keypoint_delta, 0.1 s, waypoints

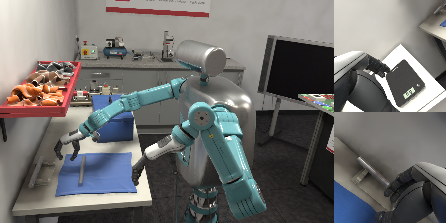R -397 685 1099, -18 98 -4, -97 -19 -18, 30, tips 15 24 124, 21 69 125, 4 69 125. L 2 481 693, 0 100 0, 98 0 19, 96, tips 15 12 123, 21 -106 124, 4 -106 125. Base. Camera 768, 2 37 93, 100 -6 0

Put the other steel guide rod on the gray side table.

R454505489489501499482492497t500500500i500500500m500500500 L501500500500500500500500500 B500500500
